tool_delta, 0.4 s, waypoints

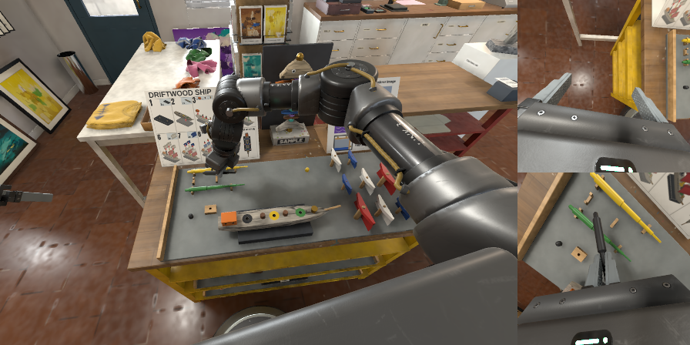R -125 516 437, -23 97 11, 49 1 87, 7. L -613 448 297, 5 87 50, 100 0 -8, 110. Base. Camera 1452, 0 76 64, 100 0 0

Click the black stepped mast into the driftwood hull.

R436468455499444567493 L501500500 B500500500
